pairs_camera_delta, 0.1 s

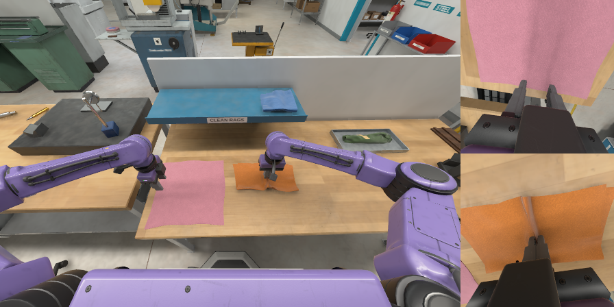R 166 96 694, 0 62 79, 100 0 0, 4. L -282 116 619, 0 61 79, 4 79 -61, 40. Base. Head 0 52. Camera 635, 0 -62 -79

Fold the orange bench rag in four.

R: position x=+0 y=+0 z=+0 grip=+40 | L: position x=+0 y=+0 z=+0 | base forward=+0 left=+0 turn_left=+0.0
